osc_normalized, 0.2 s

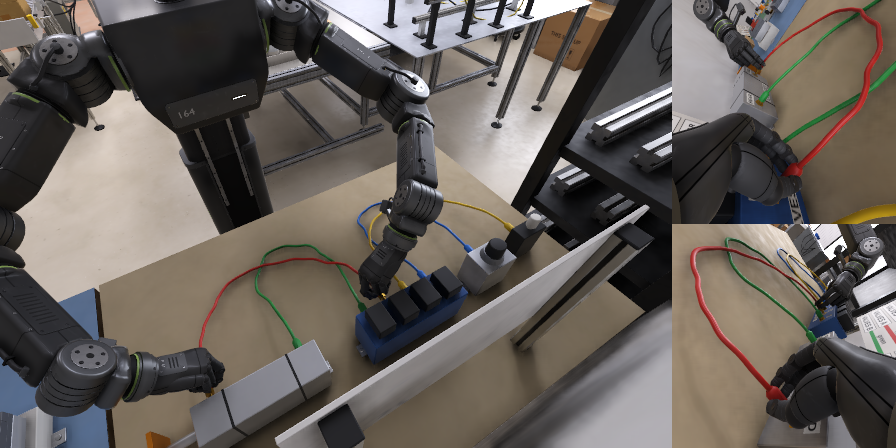R 565 -234 896, 20 4 -98, -3 100 4, 10, tips 12 26 104, 20 49 105, 5 48 106, -8 36 47, -18 35 42. L 576 117 898, 21 -2 -98, -9 100 -4, 9, tips 13 -26 104, 20 -48 106, 6 -48 104, -8 -36 47, -18 -35 43. Base. Camera 830 -106 1505, -57 31 -77, 52 86 -4

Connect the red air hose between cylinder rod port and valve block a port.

[0.007, 0.004, 0.002, 0.000, 0.000, 0.000, 1.00, 0.000, 0.000, 0.000, 0.000, 0.000, 0.000, 0.000, 0.000, 0.000, 0.000, 0.000, 0.000, 0.000, 0.000, 0.000, 0.007, -0.003, -0.005, 0.000, 0.000, 0.000, 1.00, 0.000, 0.000, 0.000, 0.000, 0.000, 0.000, 0.000, 0.000, 0.000, 0.000, 0.000, 0.000, 0.000, 0.000, 0.000, 0.000, 0.000, 0.000]
